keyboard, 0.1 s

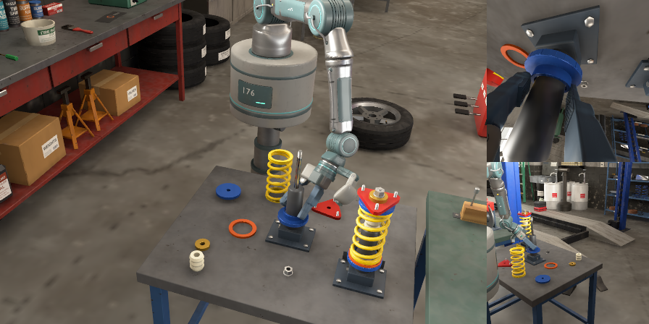R 199 863 1104, -49 74 -47, 69 0 -72, 61. Base. Camera 972, 2 53 85, 100 -3 0

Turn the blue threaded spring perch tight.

> f1 s1 e1 x9
